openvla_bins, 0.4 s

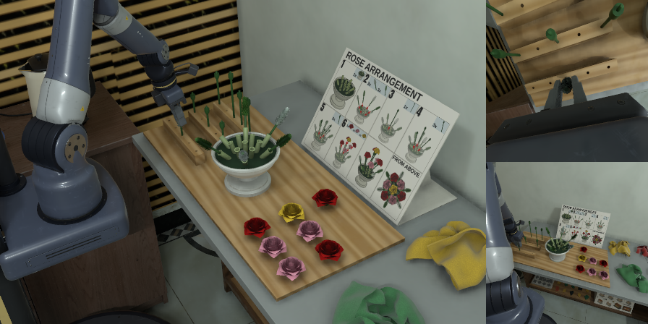R -178 -123 1764, 25 72 64, 48 49 -73, 21. Base. Camera 1841, -6 -81 -58

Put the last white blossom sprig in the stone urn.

127 115 118 127 128 128 0 128 128 128
